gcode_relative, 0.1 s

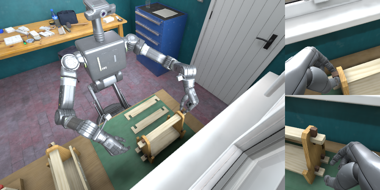R 579 -182 156, -1 57 -82, 100 1 0, 14, tips 15 26 124, 16 68 125, 6 43 74, -10 40 66, -22 39 60. L 633 177 232, 1 -45 -89, -100 -6 1, 1, tips 16 -35 124, 16 -57 126, 7 -45 63, -10 -43 56, -22 -42 50. Base. Camera 853 -284 880, -52 39 -75, 59 81 1

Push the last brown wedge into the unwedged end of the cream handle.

T1 G91 G1 X0.0 Y0.0 Z0.0 A0.0 B0.0 C0.0 S14.7
T2 G91 G1 X0.5 Y-0.4 Z-4.6 A-0.4 B-0.2 C-0.1 S0.0
